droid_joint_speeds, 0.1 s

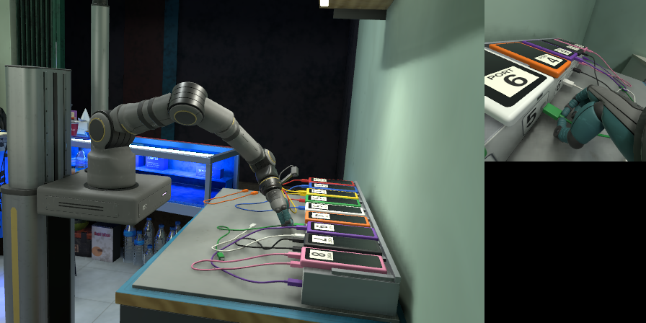R joints 24 66 55 96 72 -80 -7, 574 27 875, 50 1 -87, 2 -100 -1, 0, tips 14 29 91, 16 44 92, 6 37 62. Torso joints 587. Base. Camera 618 -1150 1250, -16 97 -17, 98 17 6

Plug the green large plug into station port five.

[-0.01, 0.04, 0.03, -0.12, 0.06, 0.01, 0.00, 1.00, 0.000, 0.039, -0.021, 0.005, -0.038, -0.022, 0.000, 0.000, -0.016, 0.000, 0.000, 0.000, 0.00]
